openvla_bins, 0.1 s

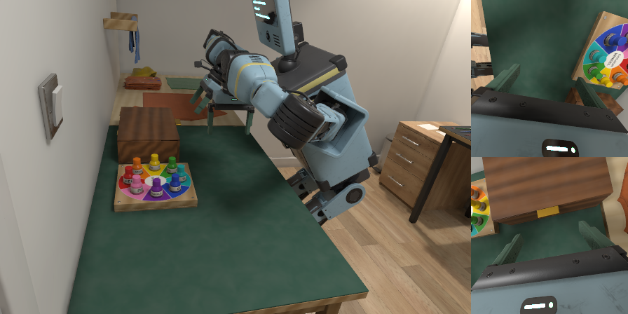R -157 -201 1248, -62 76 21, -27 -46 85, 110. L -20 -84 1001, -10 89 44, -96 3 -27, 110. Base. Camera 551, 11 -89 -44

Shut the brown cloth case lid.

131 125 127 130 132 120 255 128 128 128 128 128 128 255 128 128 128
